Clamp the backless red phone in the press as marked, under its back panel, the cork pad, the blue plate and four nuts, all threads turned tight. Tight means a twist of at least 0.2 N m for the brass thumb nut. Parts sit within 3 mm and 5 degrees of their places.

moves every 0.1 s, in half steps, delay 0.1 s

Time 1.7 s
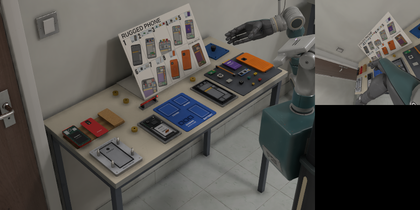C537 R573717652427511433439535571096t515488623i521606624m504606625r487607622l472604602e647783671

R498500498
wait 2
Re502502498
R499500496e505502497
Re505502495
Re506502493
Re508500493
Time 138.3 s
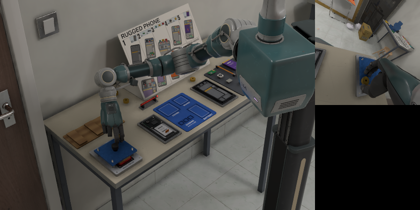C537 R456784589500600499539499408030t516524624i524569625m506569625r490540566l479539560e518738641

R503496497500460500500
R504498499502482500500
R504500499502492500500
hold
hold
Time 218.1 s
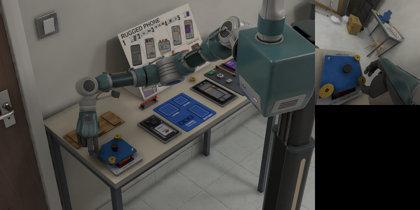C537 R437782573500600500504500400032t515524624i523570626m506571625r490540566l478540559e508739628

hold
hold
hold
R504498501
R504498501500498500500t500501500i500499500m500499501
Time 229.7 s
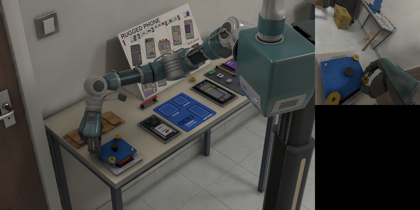C537 R438783574500600501492501400030t514523624i524569626m506569625r490541560l478540554e511738633

R502498498498398498500r500500502l500500502
R504498499500426500500r500500502
R504498499502458500500r500500502
R506500499502482500500r500500502l501500501
R504500499500494500500l501500501
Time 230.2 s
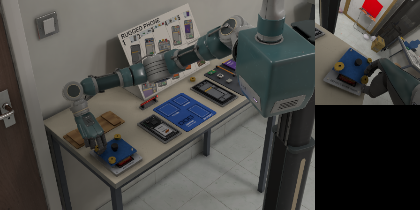C537 R438783574499600500562500422030t515524624i524569626m506569626r490541565l478539558e496730619

R502500498500498500500
hold
R502498498
hold
hold
hold
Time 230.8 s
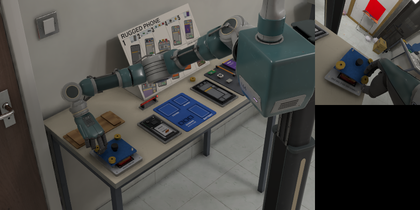C537 R438783574500600500565500424030t515524624i524569626m506569626r490541566l479539559e495730618

R504500499
hold
R504500501
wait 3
R502498500500502500500t500506500i500493500m500495500
R503500503500504498500
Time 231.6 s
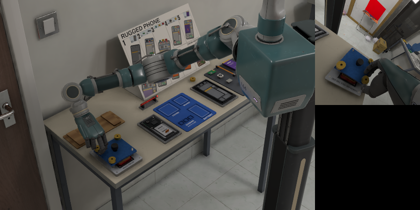C537 R439784574500600500565500424030t515524624i524569626m506569626r490541566l479539559e496730618

R503500503500506498500i500493500m500494500
R504498501500510500500t500505500i500493500m500494500
R502498498500516502500t501503499i499497499m500498499
R502500500500528500500t502511497i498494498m500495498r500500498l500500499
R502500500502558500500t502518494i498492496m499492496r500500497l500500497
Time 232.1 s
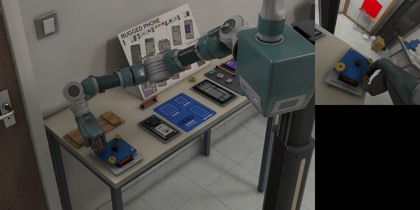C537 R439784574500600500558500419019t514528625i525562626m507564626r490541566l479539559e497731620

R502500498502586502500t502513496i499493497m499493497
R502498500500598502500t504514496i499492498m499492497r500500497
R500498500500600502500t507515496i498492498m500491496r500500497l501501498
R498498500502602502500t507516495m500488495l501501498
R496496499502596502500r500500497l501501498
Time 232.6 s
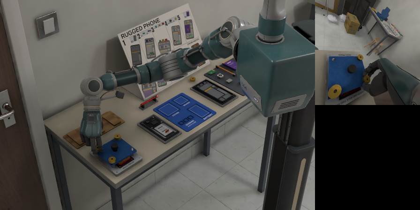C537 R439784574501600500490500401016t512531624i525560625m506566626r490541562l479540556e511738634

R496496501500570502500t507516495i497492497m499488495l500500498
R498496502499542504500t508517495r500501497l500500498
R495498503501520504500
R495496505502508502500i498494498r500501498l500501498
hold
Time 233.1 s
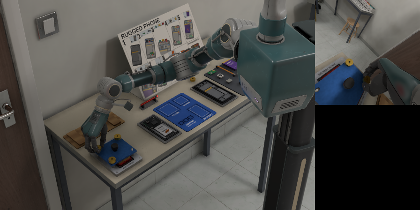C537 R440784574500600499441500420016t514531624i524559625m507566626r490541558l479540553e521742639

Rr500501498
hold
hold
R495496505502524500500
R493496505502544500500e518520492
R494496507502552502500
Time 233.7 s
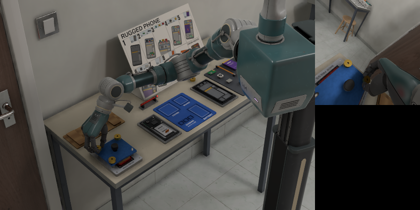C537 R440784574501600499432500427017t514531624i524560625m507566626r490542556l478541551e521742639

R494496507502548502500
R497498503502532500500
R499498504502516500500
hold
hold
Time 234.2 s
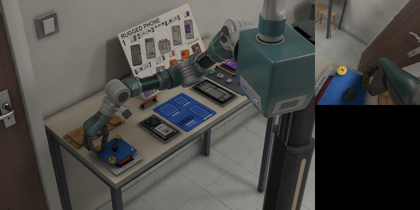C537 R439784574500600498414499448017t516531624i524561626m506565625r490542556l478541551e525747636

R497498505504498501500t502512496i499494498m499492497
R497498505504494501500t501504499i500498499m500497499
R499496506502484500500t500499500i500501500m500501500
R499492506502472500500t500499500i499502500m500502500
R499488504502442500500t499498500i499502500m500502500
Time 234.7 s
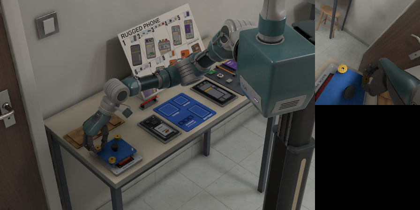C537 R439784574500600499419499441020t517529624i525563626m506566626r490542556l478541551e525746637

R500486500502414498500t499498500i499501500m500502500e453460508
R500486500500400498500t499495500i500505499m500505500r500499501l500499501e443466487
R502490498500396498500t499494500i500507499r500497503l501498503e438472468
R503492497498394498500i500506500r500499506l500498505
R503494497498396498500i500502500r500499505
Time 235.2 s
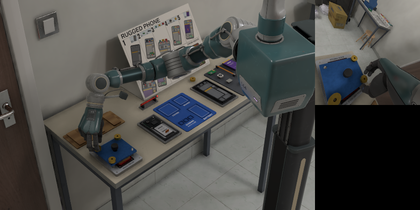C537 R438781575500600501486501401032t515524624i524571625m506571625r490540558l479540553e513738637

R505496497498396498500
R504498499500402500500r500500502l501500502
R502496498500428500500r500500502
R504496499500460498500l501500502
R504498501500482500500r500500502l500500502
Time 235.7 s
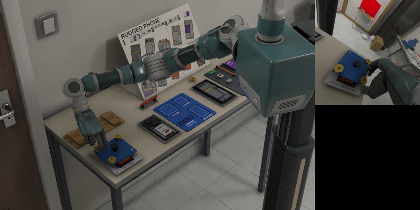C537 R438780574500600500561500421034t515522624i524571625m506572625r491540563l479539557e497730621

Rr500500502
R502500498502498500500
Rl500500501
hold
hold
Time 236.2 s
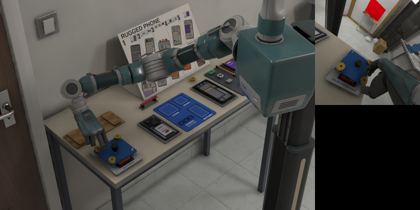C537 R439780574500600500565500424034t515522624i524571625m506572625r491540565l479539559e495729619

Rt500502500i500497500m500497500
Rt500508500i500492500m500491500
Rt500511500i500488500m500488500
Rt500511500i500489500m500489500
Rt500504500i499495500m500494500
Rt500503500i499497500m500497500
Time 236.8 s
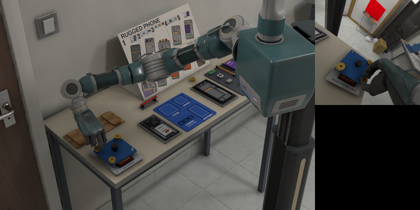C537 R439780574500600500565500424013t515532624i524560626m506560626r491540566l479539560e495729619

Rm500498499
Rt501509497i499494498m500495497r500500499l500500498
Rt500501500i500499500m500499500r500500501l501500500
R502500498t500506498i500497499m500498499r500500499l500500499
R502504498498500500500t501509497i500496499m499496499r500500497l501501498
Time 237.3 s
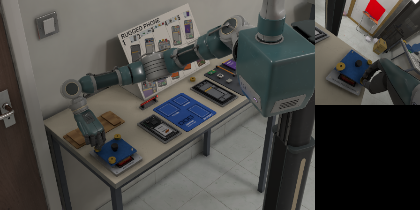C537 R439780574500600500565500424002t516538623i523556625m506555624r491540566l479539559e495729619

R502512500t500498500i500501500m500501500r499500500l500500501
R499518504t499495502m500503501l500500501
R499522506502504500500i501505502r500500502
R496530507502510500500t499495502i501504501m500502501
R498536508502522500500t500499500i500501500m500499500
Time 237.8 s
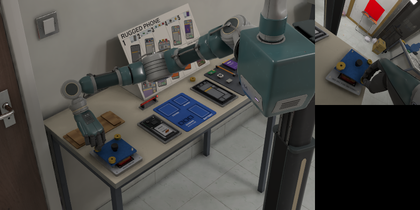C537 R438781575500600498563499422000t516541623i523555624m506556624r490540566l479539559e495729618

R498540510502536500500t500503499i499498500m500497499r500500497l501500497
R500540510504554501500m500496499
R502540509504568499500t502507498i499496499m500495498
R502540509504578499500t502505498m500497499r500500497l501500497
R502540509504582501500t503503499i499499500m500498499
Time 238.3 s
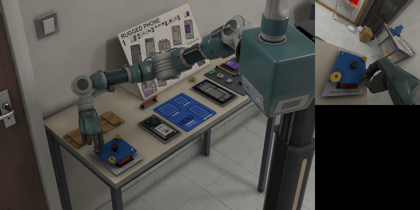C537 R438781575500600498525498403000t513543622i523553623m506553623r490540563l479539557e502733626

R505540507504582501500t503501500m500499500r500500497
R507538506504582499500r500500497l500500498
R509538504505582497500i500501501l500500498
R511536505505582497500t504501500r500501498l500501498
R514536503503582497500
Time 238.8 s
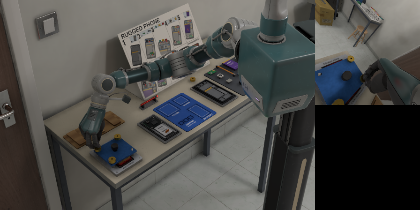C537 R438782576498600498453498412000t511545620i522550622m507555623r491540558l479539553e517739639

R516536502503582497500t505501501m499496500r499501499l500501499
R516534500503582497500t505502500i501502501r499501499l500501499
R517534498501578496500t505502500
R515534497501566494500r500501499l500501499
R515534497501552494500t505501500r500501499
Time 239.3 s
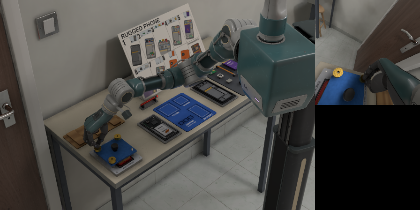C537 R439782575496600499407496464000t511546620i523549622m506556623r490541557l479541551e527747637

R515534497503532495500i500502501
hold
R515534499502502492500
hold
hold
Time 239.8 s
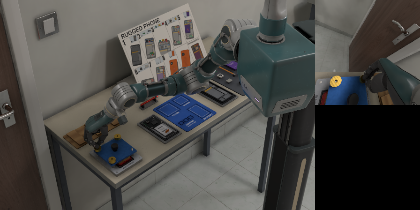C537 R439782575496600499402496482000t512546620i522550622m506557623r490542556l478541551e529752631

R507528495r500501500
R502522492502498492500t504495502i501507502m500500501r500500501l500499501
R502512492t504485504i502514503m500509502r500499506l501498505
R503504495501498496500t503479504i501516503m501514502
R503496495500494498500t503476504m501516502r500499504l500499504
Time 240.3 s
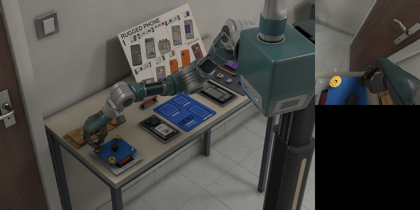C537 R438782575499600500402499481000t513542621i523554623m506558624r490541559l479540554e527751630

R505492497500486498500t502478502i501517502m500511501r500500502
R502488498500452500500t501491500i500509500m500504500r500500502l500500502
R504490499500416500500t500499500i500505500
R502496500498398500500r500500502e465444547
R502498500498394500500t500502500i500499500r500500502l500500502
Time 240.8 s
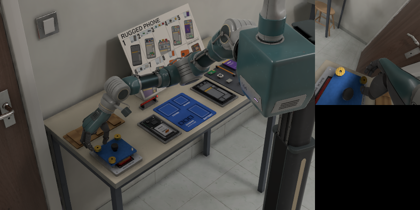C537 R439781574500600501425501433036t515521624i524572625m506572625r490541564l478539558e522742639

R500498498498394500500
R500498498498394500500t500501500r500500502e441474469
R503498497498394498500r500499501
R505498497498394498500
R502498498498394500500
